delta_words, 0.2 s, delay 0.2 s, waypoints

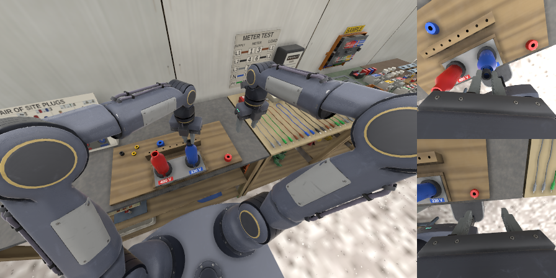R 158 429 404, 0 100 0, 94 0 34, 63. L -82 462 359, 0 100 0, 98 0 -17, 20. Base. Camera 677, 0 78 62, 100 0 0

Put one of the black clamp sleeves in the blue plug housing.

R left 1 near 1 L down 8 close 20 B500500500
